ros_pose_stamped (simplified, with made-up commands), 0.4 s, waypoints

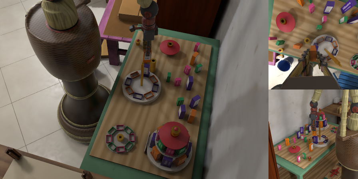R 434 217 996, 1 1 -100, 70 -72 0, 23. Base. Camera 956 -513 1986, -35 42 -84, 76 65 0
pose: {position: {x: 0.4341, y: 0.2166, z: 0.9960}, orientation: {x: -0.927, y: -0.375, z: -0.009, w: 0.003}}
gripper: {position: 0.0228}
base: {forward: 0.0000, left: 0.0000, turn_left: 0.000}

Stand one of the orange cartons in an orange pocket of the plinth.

pose: {position: {x: 0.3967, y: 0.1559, z: 0.9958}, orientation: {x: -0.828, y: -0.561, z: -0.005, w: -0.001}}
gripper: {position: 0.0213}
base: {forward: -0.0001, left: -0.0001, turn_left: 0.000}
